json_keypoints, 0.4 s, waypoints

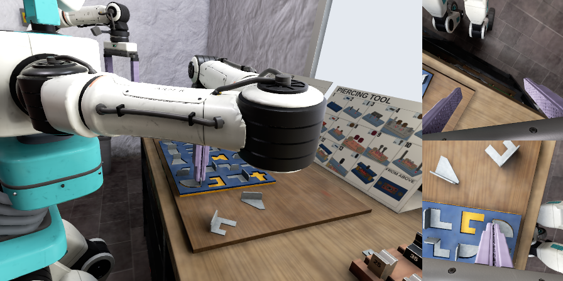R 324 -238 46, 0 -1 -100, -94 34 0, 1. L 331 275 181, 0 1 -100, -31 95 0, 128. Base. Camera -11 -646 350, 62 69 -36, 76 -64 8
{"right": {"points": [323.8, -237.0, 166.4, 333.9, -241.4, 46.5, 313.7, -234.0, 46.4]}, "left": {"points": [330.4, 274.5, 301.3, 307.6, 345.4, 181.6, 354.0, 204.9, 181.0]}, "base": [0.0, 0.0, 0.000]}

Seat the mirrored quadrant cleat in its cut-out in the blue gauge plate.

{"right": {"points": [323.5, -236.9, 159.5, 333.1, -241.1, 39.5, 313.9, -234.1, 39.4]}, "left": {"points": [330.4, 274.6, 301.2, 307.6, 345.5, 181.5, 354.0, 204.9, 181.0]}}
